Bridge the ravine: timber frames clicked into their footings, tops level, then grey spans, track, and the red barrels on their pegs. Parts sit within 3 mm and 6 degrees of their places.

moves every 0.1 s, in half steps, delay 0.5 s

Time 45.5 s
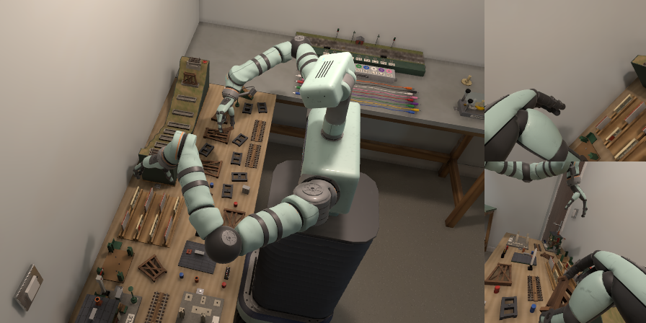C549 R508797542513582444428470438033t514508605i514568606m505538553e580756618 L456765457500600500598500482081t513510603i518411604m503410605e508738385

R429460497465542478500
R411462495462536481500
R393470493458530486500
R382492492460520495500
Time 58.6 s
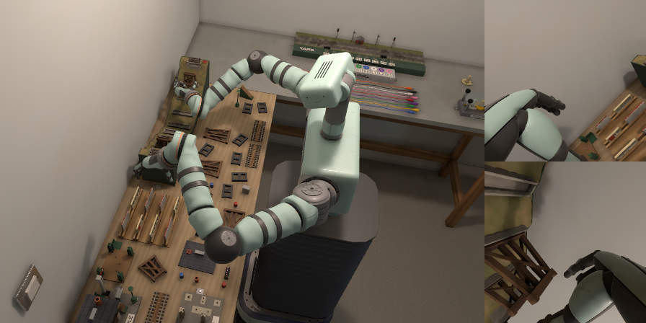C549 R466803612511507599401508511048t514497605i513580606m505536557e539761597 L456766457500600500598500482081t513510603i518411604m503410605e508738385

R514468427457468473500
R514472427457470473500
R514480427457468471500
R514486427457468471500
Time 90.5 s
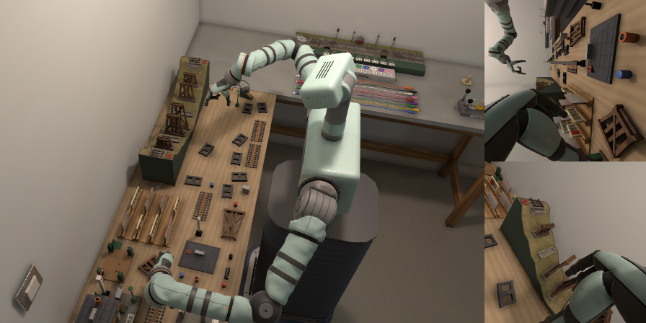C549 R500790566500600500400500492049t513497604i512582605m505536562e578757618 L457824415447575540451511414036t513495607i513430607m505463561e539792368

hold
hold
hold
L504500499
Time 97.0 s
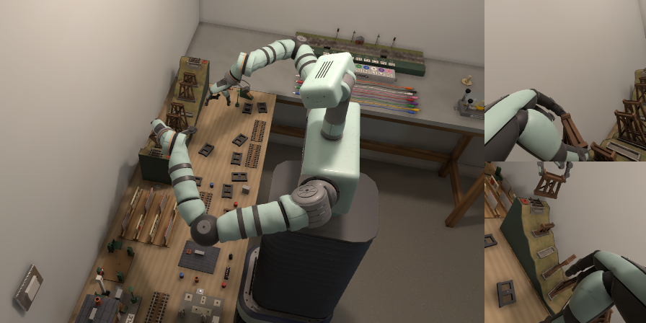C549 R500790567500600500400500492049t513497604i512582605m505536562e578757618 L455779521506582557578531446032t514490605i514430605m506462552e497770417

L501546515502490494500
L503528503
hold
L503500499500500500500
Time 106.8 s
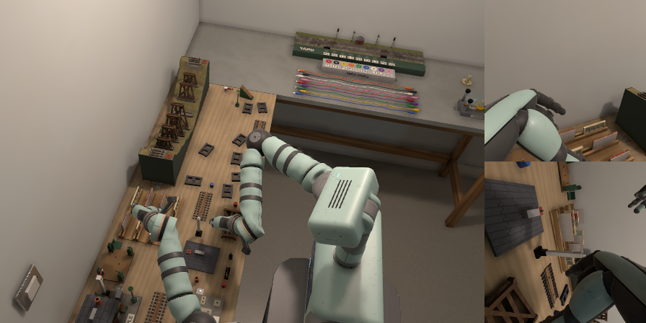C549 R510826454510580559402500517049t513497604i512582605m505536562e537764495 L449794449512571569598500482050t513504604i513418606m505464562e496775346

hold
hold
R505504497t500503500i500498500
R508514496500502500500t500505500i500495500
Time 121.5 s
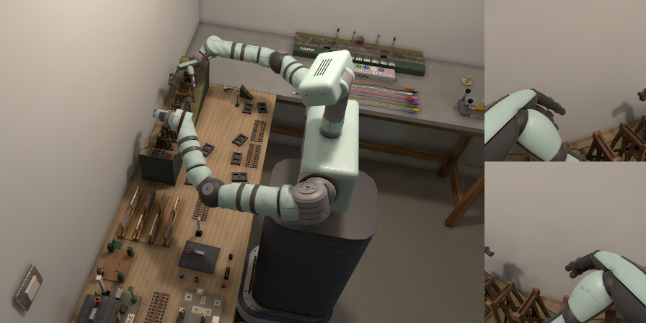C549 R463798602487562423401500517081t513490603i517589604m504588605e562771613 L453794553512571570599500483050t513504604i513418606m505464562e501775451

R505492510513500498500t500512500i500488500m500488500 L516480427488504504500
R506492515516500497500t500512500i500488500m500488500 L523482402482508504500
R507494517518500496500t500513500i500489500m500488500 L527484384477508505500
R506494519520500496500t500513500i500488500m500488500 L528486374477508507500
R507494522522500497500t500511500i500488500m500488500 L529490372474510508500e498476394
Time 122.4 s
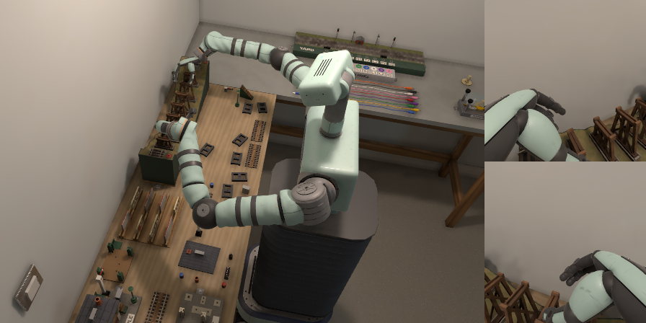C549 R464798607489573432401501517039t513514605i517565605m504568605e562768613 L458790528511581557598502478050t513504604i513418605m505464562e497775431

R506496521522500497500t501507498i500493498m500497499 L529496372475510506500
R507496522522500497500t500502499i500498499m500499499 L529496372473510506500
R507496522520500496500i500501500m500498500 L529494371473508506500
R507496522520500496500t499498501 L529496371475508506500
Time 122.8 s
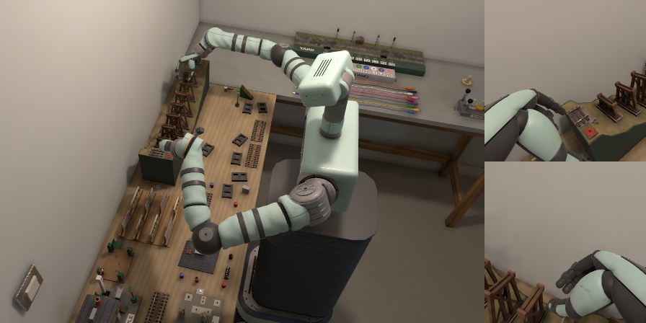C549 R465798613491583445402500517015t513526605i517553606m504554606e563765614 L463789500508591540596504471050t513504604i513418605m505464562e499770408

R506498521522500497500 L527498376475510506500
R506498519522500497500 L524498392477508505500
R506500519523502495500 L519496412482506504500
R505502523523502495500 L512496439487504502500
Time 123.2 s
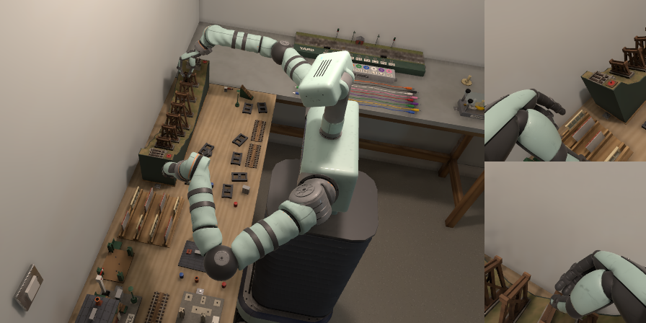C549 R466798619493591459402500517008t513530604i517549604m504551605e563762615 L469789472505597522593503464050t513504604i513418605m505464562e508762386

R505502523522500497500 L508498463492502499500
R507504523520500496500
R507504522520500496500 L502498494
R507506517518500498500
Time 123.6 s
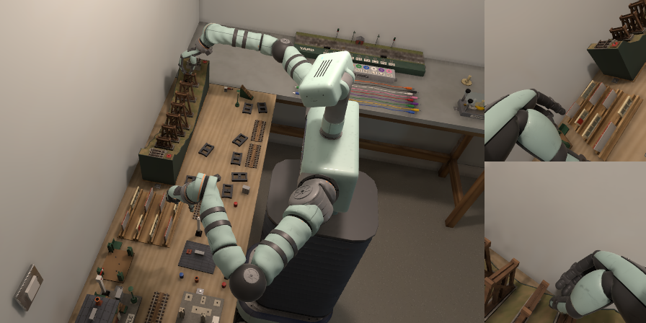C549 R467799624496597474402500517011t513528605i517551605m504551605e563760615 L474789447501600505591502459050t513504604i513418605m505464562e524753368

R506508513515500499500
R504508508509500499500
R503506503504500499500
R502504501
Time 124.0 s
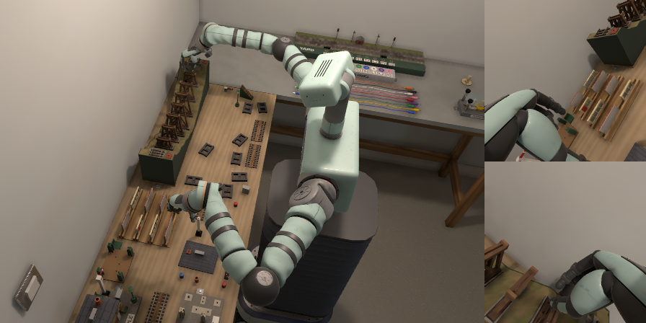C549 R468800630499600490402500518011t512528605i517551605m504551605e563758615 L475789440500600500590500457050t513504604i513418605m505464562e531748363

hold
hold
hold
hold
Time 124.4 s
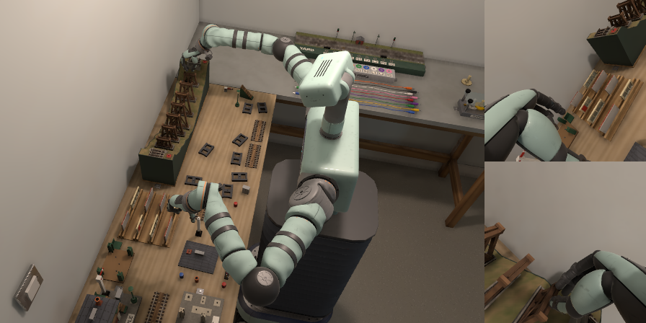C549 R468803633500600499402500518011t512528605i517551605m504551605e564758615 L475789440501600500590500457050t513504604i513418605m505464562e532748363

hold
L502498501
hold
L502498501
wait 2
R503500499
R502504501
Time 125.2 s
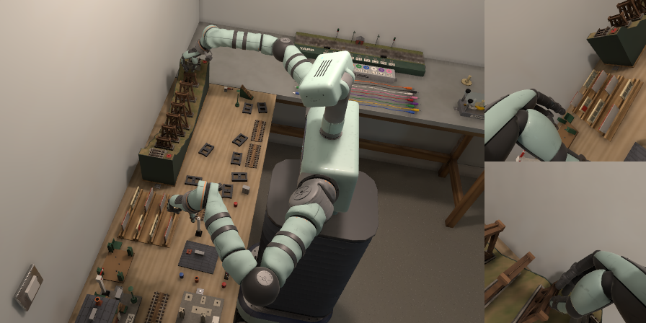C549 R468803633500600500402500518011t512528605i517551605m504551605e564759615 L475789440501600500590500457050t513504604i513418605m505464562e531748364

R502506501
R503508499
R502512501
R502514501
R502520501501500498500
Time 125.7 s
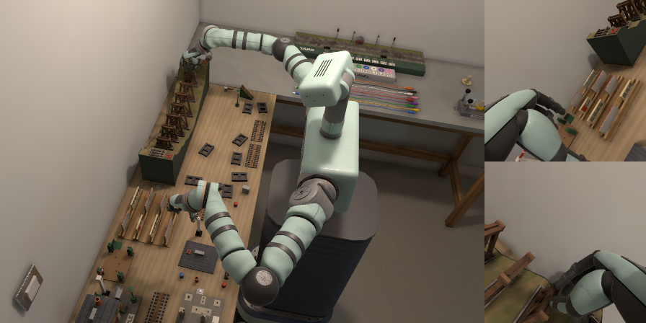C549 R468804633500600500402500518011t512528605i517551605m504551605e564759615 L475789440501600500590500457050t513504604i513418605m505464562e531748364

R501526503t501499500
R501526504
R500524506
R498512506t502497501
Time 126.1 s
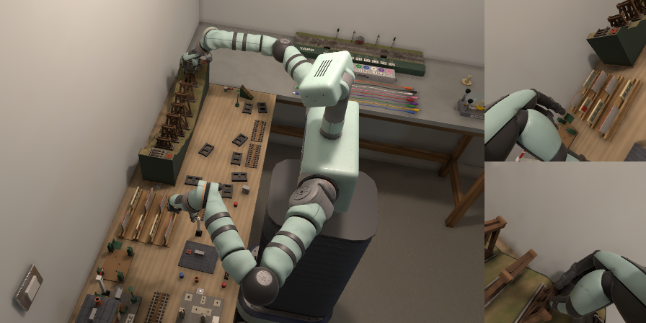C549 R468805633500600500402500518011t512527605i517551605m504551605e563760615 L475789440500600500590500457050t513504604i513418605m505464562e531748364

R497500503t502496502
R497486501t502496502
R500476494 L502496501499500502500
R499472466t501500500
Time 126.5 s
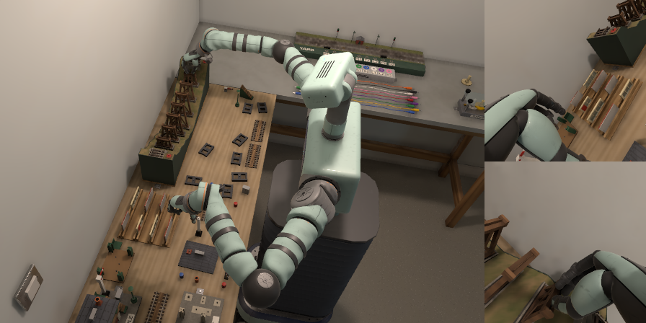C549 R469806633500600501402500518008t511530603i517551605m504551605e563760615 L476789439500600501590500457050t513504604i513418605m505464562e531749364

R496476437t499501499
R492494425t499502499
R488510428
R492516455
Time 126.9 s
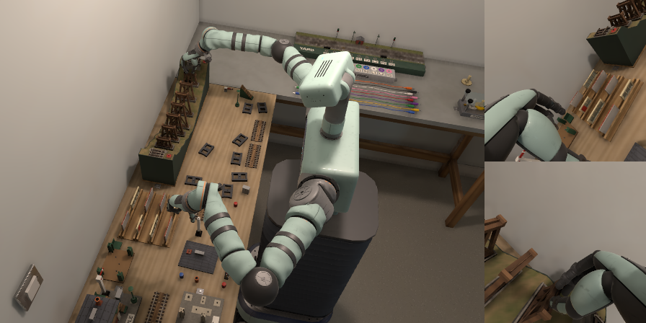C549 R468805634501600500402501518012t513527605i517551605m504551605e562760615 L475790440501600500590499457050t513504604i513418605m505464562e531749364

R498518487
R502516501
R506514502
R506522502
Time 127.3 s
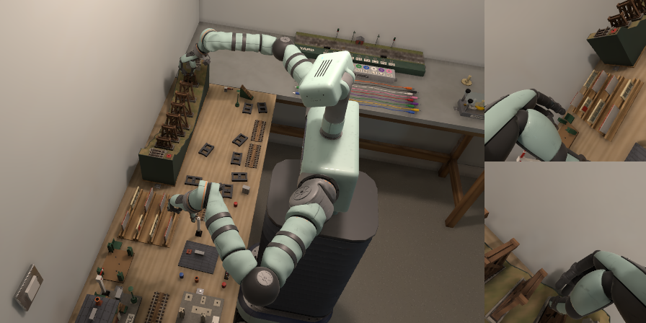C549 R467802623500600500402500518011t513527604i517551605m504551605e563758615 L476789440500600500590500457050t513504604i513418605m505464562e531748363

R501526504t501499501 L499498502
R499526504
R498522506t501497502
R499512508t501496502
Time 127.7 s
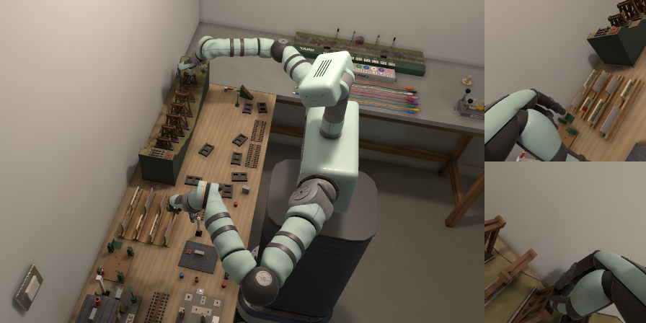C549 R465806617500600500402500518010t512528604i517551605m504551605e562759615 L475789440500600500590500457050t513504604i513418605m505464562e531748364

R500500506t502495502e502490501
R501488504
R501476496t501495501
R499472466t500499500
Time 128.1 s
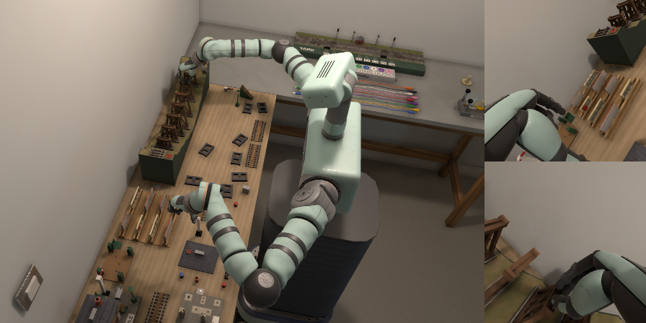C549 R466806616500600501402500518008t512531603i517551605m504551605e562760614 L476789439500600500590501457050t513504604i513418605m505464562e531749364

R494478437t499501499
R492494425t499502499
R488510428
R491516457
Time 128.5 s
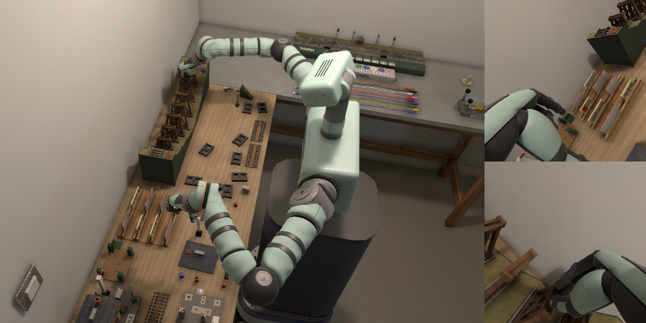C549 R465805617501600500402501518011t513527605i517551605m504551605e562758614 L475789440500600500590500457050t513504604i513418605m505464562e531748364

R498516487
R504518501
R505516504
R505522504
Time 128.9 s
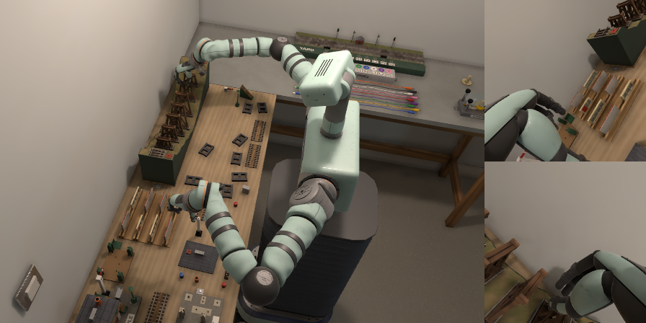C549 R464802606500600500402500518011t513527605i517551605m504551605e560757614 L476789440500600500590500457050t513504604i513418605m505464562e531748364

R501526504
R498526506t502499501
Rt502498502
R500514506t502497502
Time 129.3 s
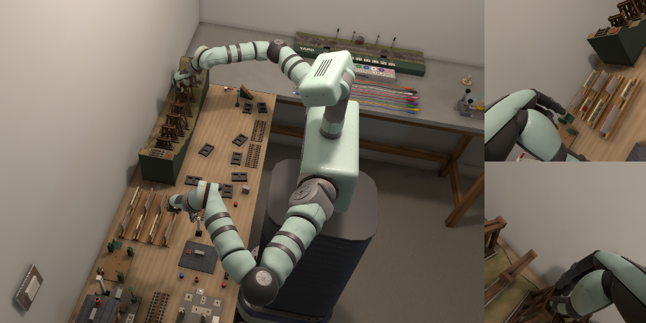C549 R462806601500600500402500518010t512528604i517551605m504551605e558759613 L475789440500600500590500457050t513504604i513418605m505464562e531748364

R498502506
R499488504t502496501
R501478503t501497501
R504478499t500499500
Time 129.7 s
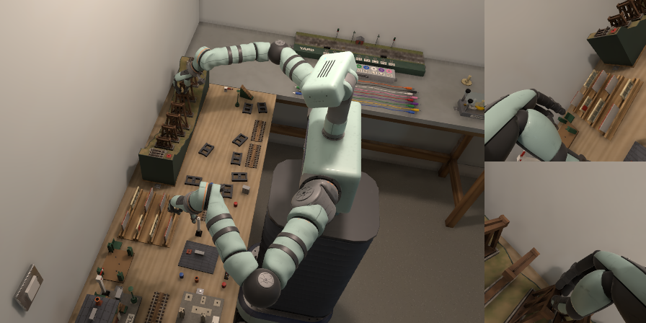C549 R463806600500600501402500518009t512530603i517551605m504551605e557760612 L476789439500600500590501457050t513504604i513418605m505464562e531748364

Rt499501500
hold
R503496499t499501499
hold
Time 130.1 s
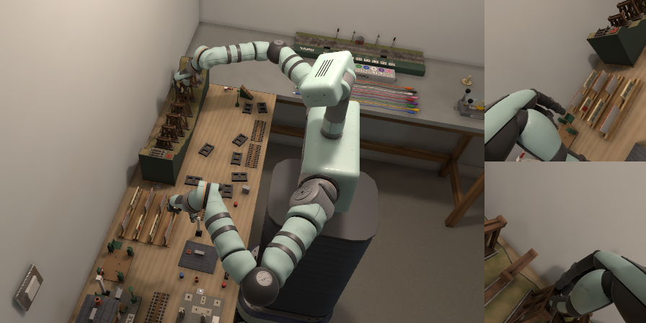C549 R462805601501600500402501518011t514527605i517551605m504551605e557759612 L475789440500600500590500457050t513504604i513418605m505464562e531748364

hold
R501498503
R501498503
hold
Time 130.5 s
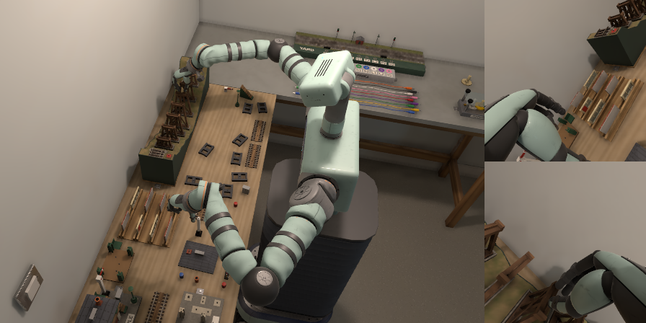C549 R463803601500600500402500518011t513527605i517551605m504551605e558758613 L476789440500600500590500457050t513504604i513418605m505464562e531748364

R503498499
hold
hold
R496490467
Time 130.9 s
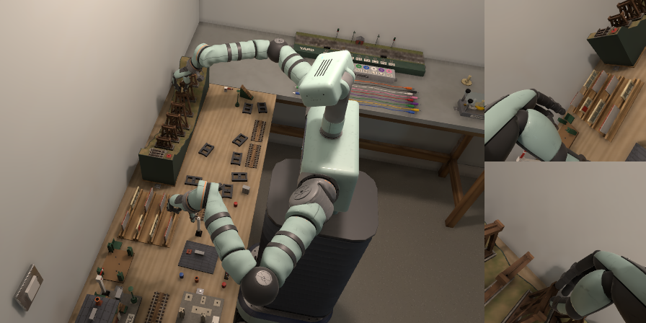C549 R462803601501600500402501518011t513528604i517551605m504551605e558758613 L475789440500600500590500457050t513504604i513418605m505464562e531748364

R491488434
R490498423
R488510428499500502500
R494516456
R501516485
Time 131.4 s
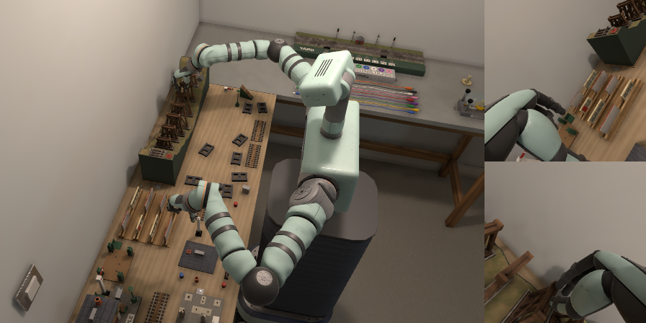C549 R462803601501600500402500518011t513527604i517551605m504551605e558758613 L475789440500600500590500457050t513504604i513418605m505464562e531748364

R504516501
R504516506
R503522505
R500526506
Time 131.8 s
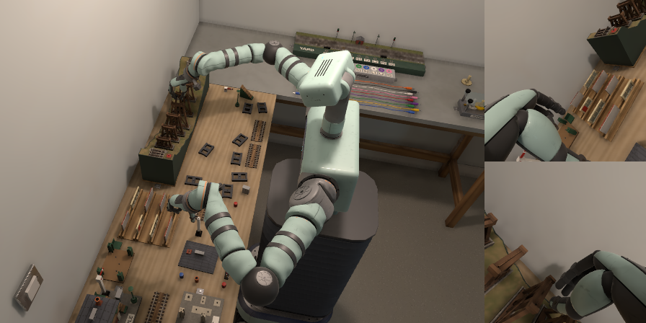C549 R460803586500600500402500518011t513527604i517551605m504551605e552759610 L475789440500600500590500457050t513504604i513418605m505464562e531748364

R500526506t500498502
Rt501497502
R497514508i500499500
R497502508t501503499i500495499m500497499
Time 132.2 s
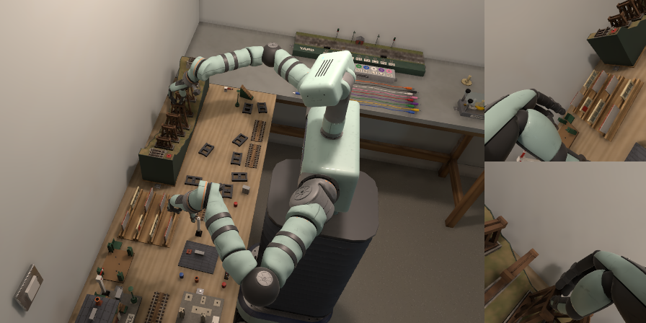C549 R460806584499600500402499518009t513529604i517551605m504551605e552761609 L476789440500600500590500457050t513504604i513418605m505464562e531748364

R498490506t501497501i501500500m499500500
R499478497t500497501i500501500m500501500
R498470468t500497501
R497476440
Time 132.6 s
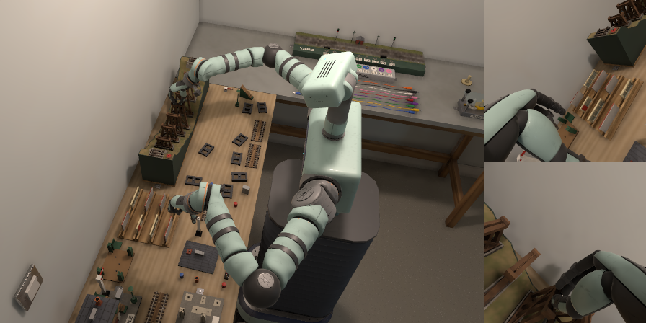C549 R460806584499600500402499518008t512531603i517551605m504551605e551761609 L476789439500600500590501457050t513504604i513418605m505464562e531748364

R492494425
R488510428
R491518457
R498518487
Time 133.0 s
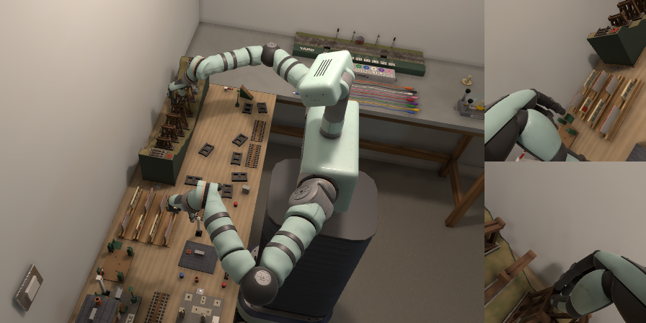C549 R459804584500600500402500518009t513529604i518550605m503550605e551760609 L475789440500600500590500457050t513504604i513418605m505464562e531748364

R504516501
R506516506
R504524506
R501528504
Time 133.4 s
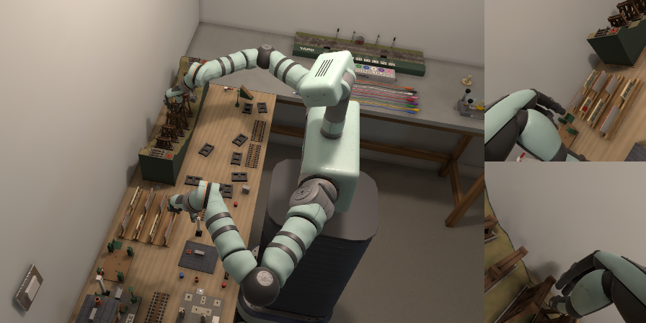C549 R457803570500600500402500518011t513528605i517551605m504551605e544761604 L475789440500600500590500457050t513504604i513418605m505464562e531748364

hold
hold
R497514509t501495502
R497502508t501494502e499492502
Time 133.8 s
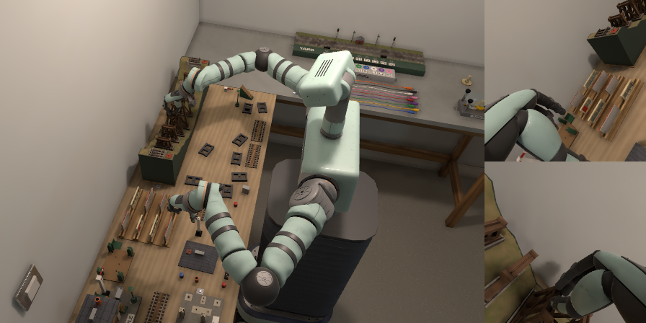C549 R457806568499600500402499518010t512529604i517551605m504551605e544762603 L476789440500600500590500457050t513504604i513418605m505464562e531748364

R498490506
R501478503t500495501
R504478499t499497501
Rt499501500
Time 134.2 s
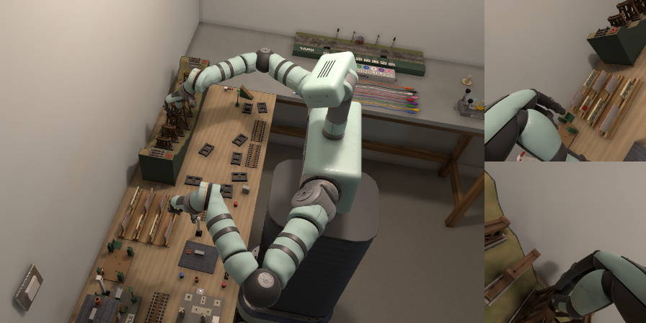C549 R457806568500600500402500518007t512531603i517551605m504551605e543763603 L476789439500600500590501457050t513504604i513418605m505464562e531748364

R506494500t499503499
hold
hold
hold
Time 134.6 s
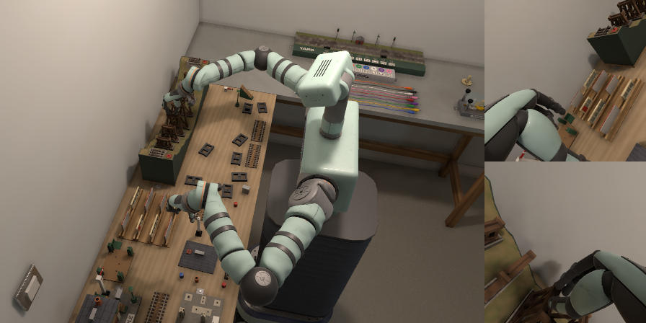C549 R456804569500600500402500518012t514526605i517551605m504551605e543760603 L475789440500600500590500457050t513504604i513418605m505464562e531748364

R496492469
R491488438
R489498427
R488510430
